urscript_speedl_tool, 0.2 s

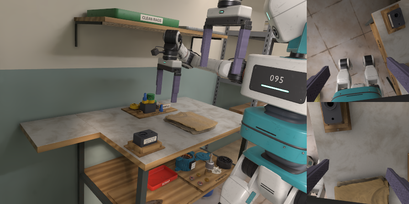R 79 242 974, 0 100 0, -46 0 89, 128. L 206 60 674, 0 100 0, -46 0 89, 128. Base. Camera 431, 3 27 96, 100 -9 0

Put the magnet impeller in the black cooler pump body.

speedl(in_tool([-0.039, 0.058, 0.018, 0.00, 0.00, 0.26]), a=5) # right
rq_move(12) # right
speedl(in_tool([0.000, 0.000, 0.000, 0.00, 0.00, 0.00]), a=5) # left
rq_move(0) # left
set_base([0.000, 0.000, 0.00])
